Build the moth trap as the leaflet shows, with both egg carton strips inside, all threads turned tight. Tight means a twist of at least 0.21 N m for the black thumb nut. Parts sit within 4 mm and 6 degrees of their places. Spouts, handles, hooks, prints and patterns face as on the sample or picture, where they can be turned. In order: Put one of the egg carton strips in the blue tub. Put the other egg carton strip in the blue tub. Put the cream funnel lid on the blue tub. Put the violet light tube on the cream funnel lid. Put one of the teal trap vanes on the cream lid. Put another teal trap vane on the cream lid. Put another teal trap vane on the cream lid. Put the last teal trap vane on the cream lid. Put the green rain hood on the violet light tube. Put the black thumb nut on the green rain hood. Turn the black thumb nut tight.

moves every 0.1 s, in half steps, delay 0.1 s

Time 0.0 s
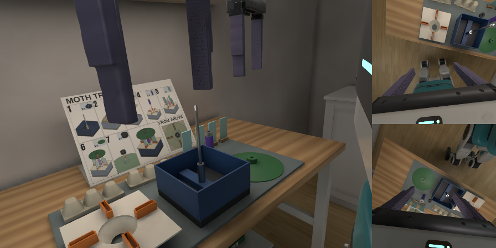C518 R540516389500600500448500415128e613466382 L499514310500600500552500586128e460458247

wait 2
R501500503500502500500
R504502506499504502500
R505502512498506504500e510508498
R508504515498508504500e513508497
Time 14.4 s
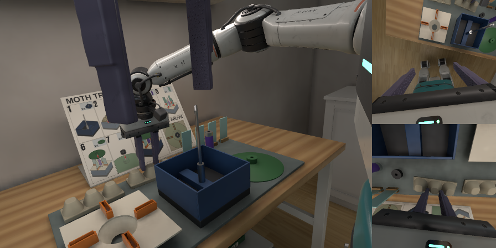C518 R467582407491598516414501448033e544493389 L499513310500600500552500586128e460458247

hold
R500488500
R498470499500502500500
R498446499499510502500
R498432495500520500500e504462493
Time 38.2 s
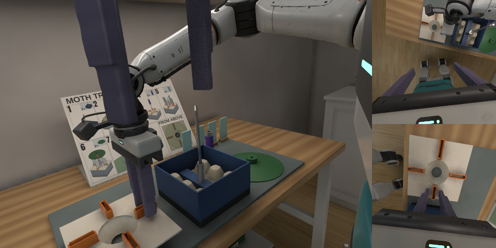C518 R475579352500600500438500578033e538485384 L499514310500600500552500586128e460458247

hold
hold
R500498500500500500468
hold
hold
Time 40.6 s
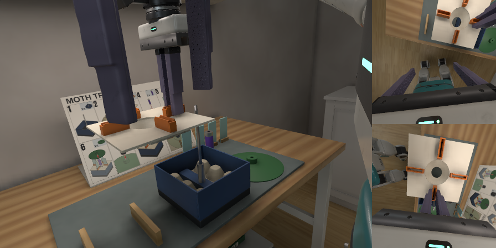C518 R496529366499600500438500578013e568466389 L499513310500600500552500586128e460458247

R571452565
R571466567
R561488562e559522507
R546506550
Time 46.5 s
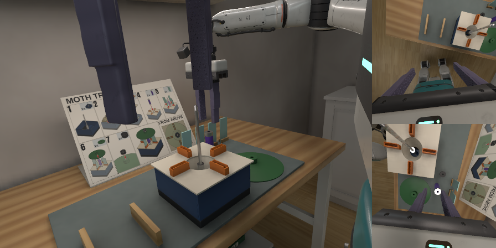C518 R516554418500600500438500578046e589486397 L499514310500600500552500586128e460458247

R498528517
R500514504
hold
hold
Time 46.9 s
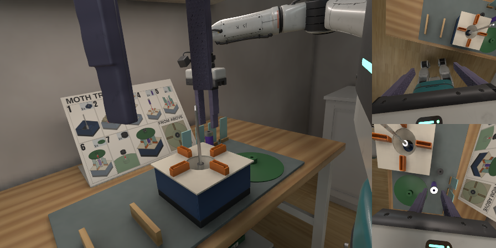C518 R516559421500600500438500578046e587487397 L499513310500600500552500586128e460458247

hold
R500512500
R498526499e496498500
R500546500
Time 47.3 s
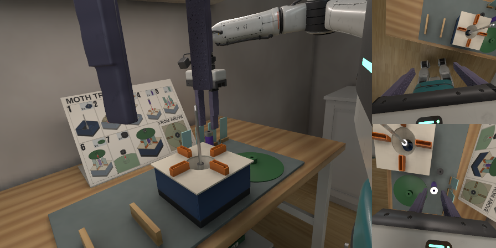C518 R516560421500600500438500578046e587488397 L499513310500600500552500586128e460458247

R500556500
R501560498
R500552500
R500538500
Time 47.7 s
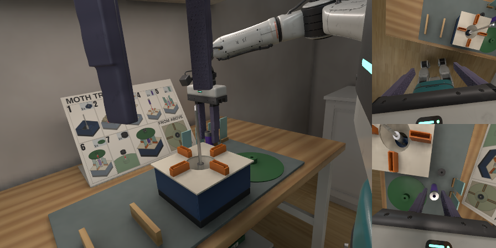C518 R516572421500600500438500578046e586490398 L499513310500600500552500586128e460458247

R500524500
R500512500
hold
hold
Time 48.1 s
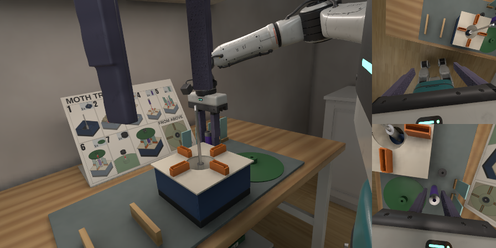C518 R516577421500600500438500578046e585492398 L499513310500600500552500586128e460458247

R500500500500500500469
hold
hold
hold
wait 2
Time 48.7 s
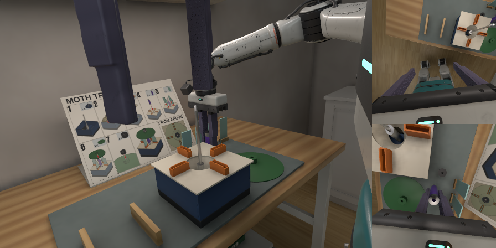C518 R516577421500600500438500578026e585492398 L499513310500600500552500586128e460458247

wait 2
R500484500
R500466500
R498448499
R499434497
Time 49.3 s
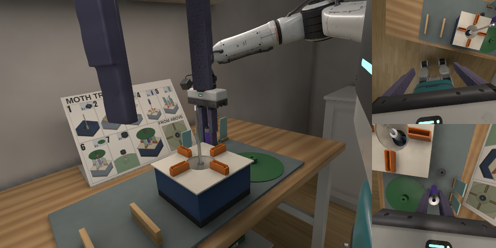C518 R516573421500600501438499578026e586491398 L499514310500600500552500586128e460458247

R498418490
R496408478e504466493
R492402462
R489402450
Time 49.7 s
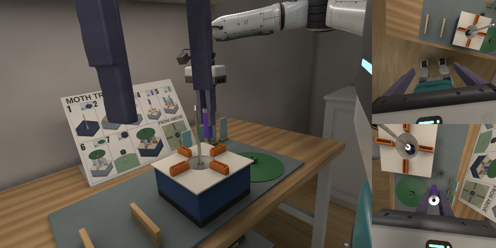C518 R515554418499600501438499578026e587486397 L499514310500600500552500586128e460458247

R487406442
R488410436
R485412432
R484414429
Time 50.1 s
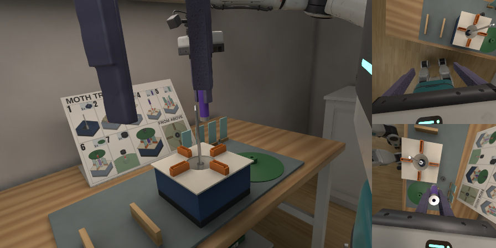C518 R512533405500600501438499578026e586479395 L499514310500600500552500586128e460458247

R485418428e477452484
R484422425
R482426419
R482440419
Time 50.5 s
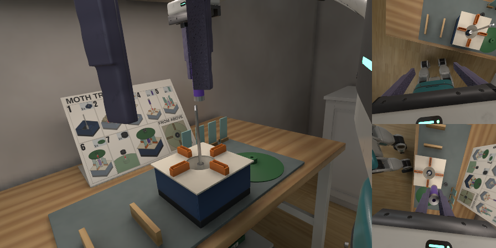C518 R509515389500600501438499578026e582469392 L499513310500600500552500586128e460458247

R488482440499500497500
R492522462
R496532485
R499518497
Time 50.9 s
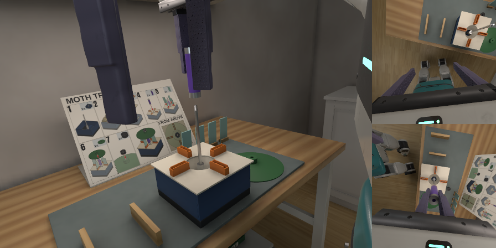C518 R506513377501600501438500578026e577465389 L499514310500600500552500586128e460458247

R500506500
hold
hold
R499502502
R499504502499500502500
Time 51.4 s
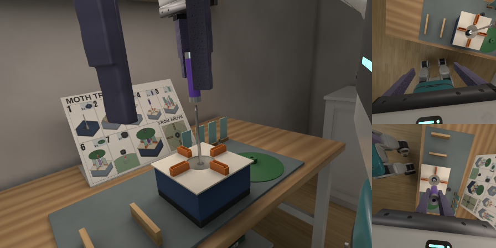C518 R506515377501600500438500578026e577466390 L499514310500600500552500586128e460458247

R500506500
R500508500
R498510499
R498510499
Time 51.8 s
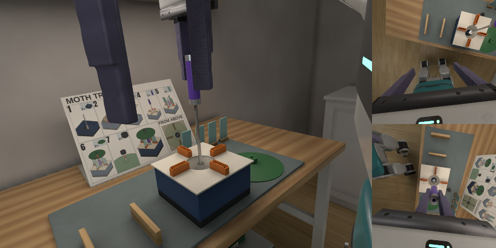C518 R506516377500600500438500578026e578466390 L499513310500600500552500586128e460458247

R500510500e504498497
R500510500
R500506500
R500504500
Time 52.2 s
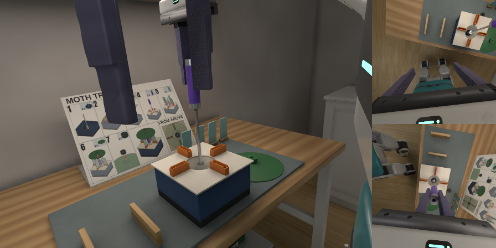C518 R506519377500600500438500578026e578467390 L499513310500600500552500586128e460459247

hold
hold
hold
R500512500
R500528500
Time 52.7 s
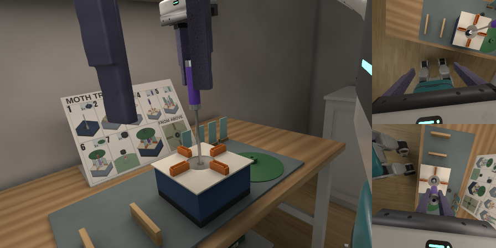C518 R506519377500600500438500578026e578467390 L499513310500600500552500586128e460458247

R500548500
R500580500
R500602504
R499582502e505526512
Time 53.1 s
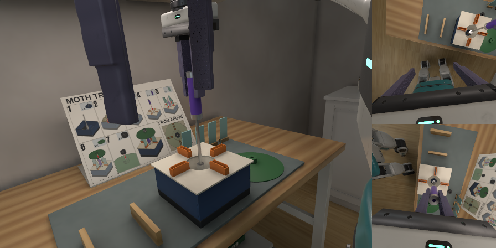C518 R506525376500600501438499578027e579471392 L500513309500600500552500586128e460459247

R500576500e503518508
R500574500
R500564500
R500548500
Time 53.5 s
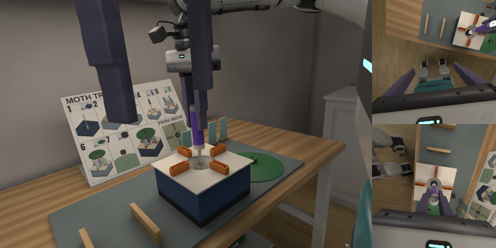C518 R506546377500600500438500578026e579476394 L499513310500600500552500586128e460458247

R500532500
R500520500
R500510500
hold
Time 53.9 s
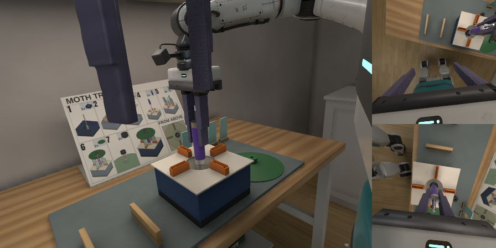C518 R506554377500600500438500578026e579479395 L499513310500600500552500586128e460458247

hold
R500500500500500500512
hold
hold
hold
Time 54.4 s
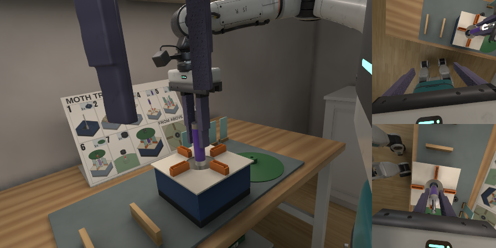C518 R506555377500600500438500578033e579479395 L499513310500600500552500586128e460458247

hold
hold
R511496510
R524492519
R541486534
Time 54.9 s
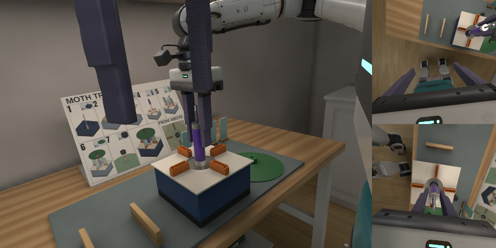C518 R508554378500600500438500578038e580479395 L499514310500600500552500586128e460458247

R548484551500500500486
R528488574
R497494595502500501500e504502500
R476500602e479492501
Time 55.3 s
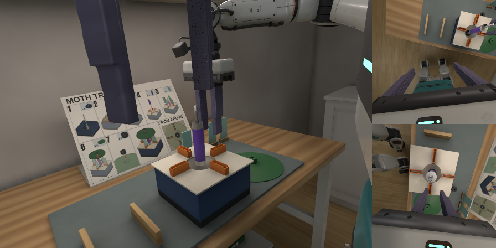C518 R515551389499600500438500578038e590483396 L500513310500600500552500586128e460458247

R462502602504500500500
R457506599506500501500
R452508599
R451512598
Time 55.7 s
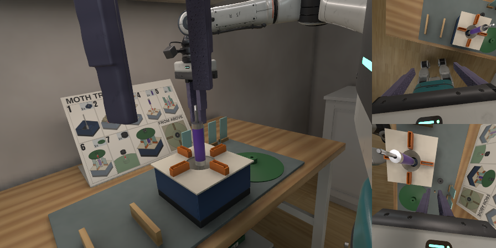C518 R507552413499600501438498578024e582482396 L499514310500600500552500586128e460458247

R451518592504498502500
R461530572505498503500
R474538547
R485530521
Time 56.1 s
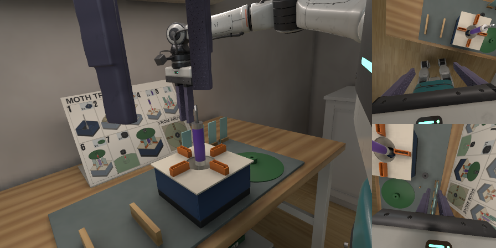C518 R498557431498600503437497578024e568485396 L499514310500600500552500586128e460458247

R493514505
R497504501
hold
hold
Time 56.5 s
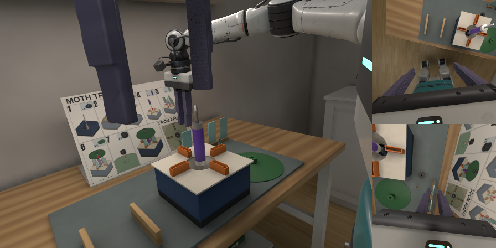C518 R497560433498600503437496578024e565487396 L499513310500600500552500586128e460458247

hold
R500514500499502502500
R500530500
R500548500499500502500
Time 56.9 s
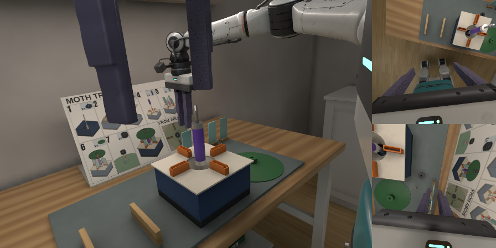C518 R497561433497600503438496578024e565487396 L499513310500600500552500586128e460458247

R500554500e499516502
R500546500e498508499
R498528499e498506499
R500514500
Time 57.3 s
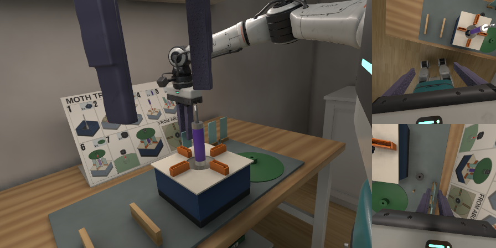C518 R497572433497600503438496578024e565490396 L499514310500600500552500586128e460458247

R500504500
hold
R500500500500500500476
hold
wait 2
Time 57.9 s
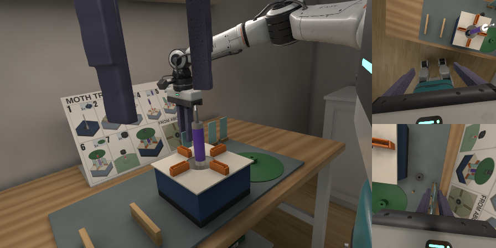C518 R497573433497600503438496578024e565491396 L499513310500600500552500586128e460458247

hold
hold
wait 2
R500486500
R500468500
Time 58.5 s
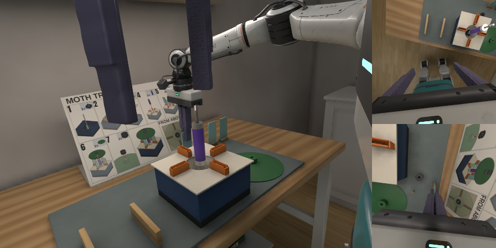C518 R497573433497600503438495578003e565491396 L499514310500600500552500586128e460458247

R499450497
R499438493
R494428472
R488424447
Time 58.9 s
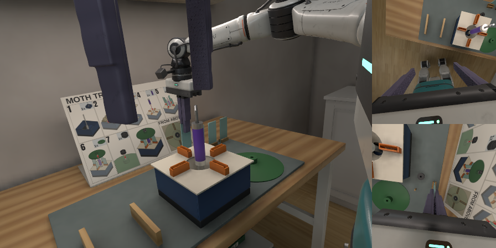C518 R497564432496600503438495578003e566487396 L499514310500600500552500586128e460458247

R485428428499500497500
R487438415
R487448406496500498500
R489456402496500498500e503468490
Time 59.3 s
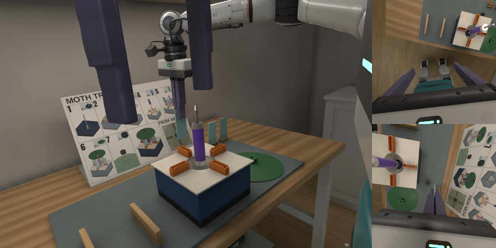C518 R494550420497600503438496578003e568480395 L499513310500600500552500586128e460458247

R492462400496500498500e499468488
R496468397e498474490
R498476396496500498500e496478491
R501482395
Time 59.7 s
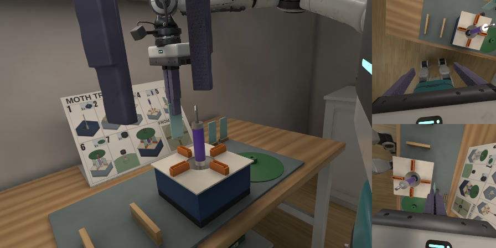C518 R492540396498600502438497578003e569474392 L499514310500600500552500586128e460458247

R505490393496500498500
R506500398
R506518425
R506530456
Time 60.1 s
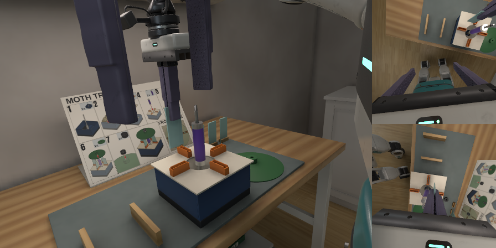C518 R493537375499600501438499578003e567470390 L499514310500600500552500586128e460458247

R503526481
R500514496
R500506500
hold
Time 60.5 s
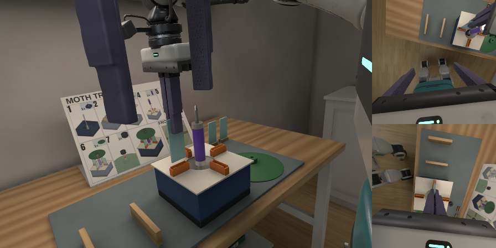C518 R494542367499600500438499578003e565471391 L499514310500600500552500586128e460458247

hold
hold
R500502500
R500506500
R499508502
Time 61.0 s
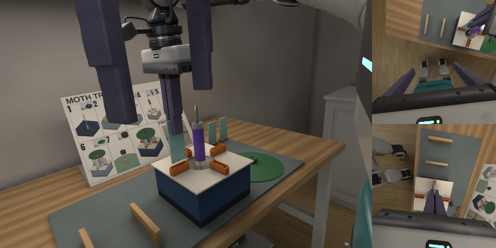C518 R494543367499600500438499578003e566471391 L499513310500600500552500586128e460458247

R499510502
R499510502
R500510500e501498498
R500510500e501498498
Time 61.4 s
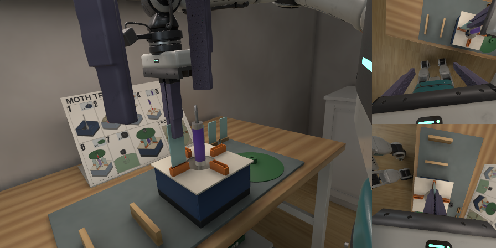C518 R494545367499600500438500578003e565472391 L499514310500600500552500586128e460458247

R498508499
R500510500
R500510500
R500510500
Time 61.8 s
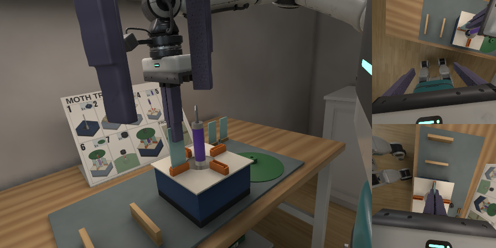C518 R494547367499600500438499578003e565472391 L499513310500600500552500586128e460458247

R500510500
R500510500
R500510500
hold
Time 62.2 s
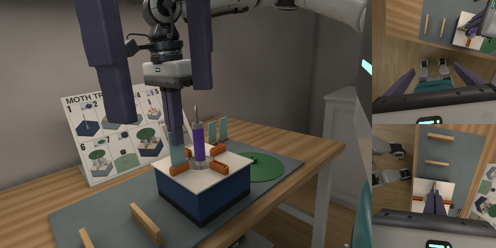C518 R494549367499600500438499578003e565473391 L499513310500600500552500586128e460458247

hold
R500502500
hold
hold
R500502500498500499511
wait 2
